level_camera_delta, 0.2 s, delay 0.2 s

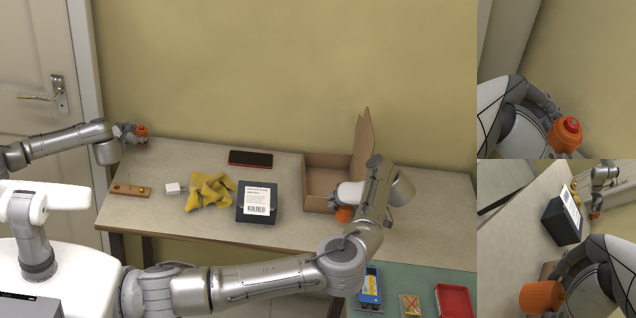R 383 1151 1147, 13 87 48, -97 1 24, 35, tips 14 25 134, 26 77 135, 6 75 135, -11 47 60. L -262 1195 1495, 65 50 57, 66 1 -75, 35, tips 14 -24 134, 26 -75 135, 7 -76 136, -11 -46 61. Base. Camera 1241, 4 65 76, 100 -6 0

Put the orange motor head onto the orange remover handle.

R439432497501497500485t501521495i498488498m500491497r500500500 L499498467500516500485t502478495i499510498m500511496r500499500 B500500500
